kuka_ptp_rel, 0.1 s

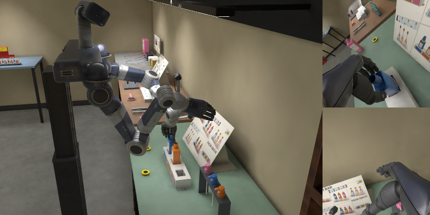R joints -3 33 29 119 27 -102 33, 512 -202 1292, 33 72 -61, 91 -42 0, 96, tips 15 -12 123, 21 106 124, 4 106 125, -13 107 122, -28 104 102. L joints 9 68 -106 72 59 -103 160, 457 114 992, 1 0 -100, -1 -100 0, 53, tips 15 -11 124, 21 -80 126, 4 -79 126, -13 -72 122, -27 -74 109. Torso joints 792. Base. Camera 126 -1352 1797, 17 91 -38, 98 -18 -1

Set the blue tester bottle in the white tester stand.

R: PTP_REL {A1 -0.03, A2 0.05, A3 -0.04, A4 -0.03, A5 -0.07, A6 0.01, A7 0.03}
L: PTP_REL {A1 2.12, A2 1.68, A3 0.76, A4 2.40, A5 0.03, A6 -1.33, A7 -0.92}
L: GRIP(62.0)
L: SET_thumb({thumb_x 0.0, thumb_y 2.1, thumb_z 0.0})
L: SET_index({index_x 0.0, index_y -3.3, index_z 0.0})
L: SET_middle({middle_x 0.0, middle_y -3.8, middle_z 0.0})
L: SET_ring({ring_x 0.0, ring_y -6.7, ring_z 0.0})
L: SET_little({little_x 0.0, little_y -7.2, little_z 0.0})
